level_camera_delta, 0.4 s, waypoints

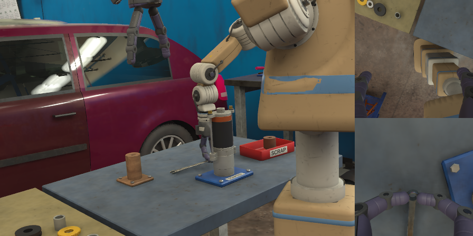R 77 449 1456, 0 100 1, 31 1 -95, 10, tips 0 -15 130, 0 12 130. L -61 44 927, 0 100 0, 44 0 90, 126, tips 0 75 146, 0 -74 147. Base. Camera 470, -1 19 98, 100 7 0

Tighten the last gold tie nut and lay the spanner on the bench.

R501504500500500501490t500519486i500475480 L500500500500500500500 B500500500
